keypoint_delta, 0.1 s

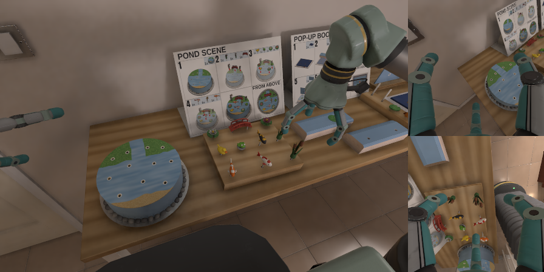R 283 377 396, 0 100 0, -36 0 -93, 114, tips 0 -66 147, 56 32 147, -56 32 147. L -336 247 274, 19 46 87, 96 -28 -6, 142, tips 0 82 147, 71 -41 147, -71 -41 147. Base. Head -19 46. Camera 555, 0 72 69, 100 0 0

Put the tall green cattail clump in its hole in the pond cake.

R500509500494499484506499516t500506500i490494500m510494500 L500500500 B500500500
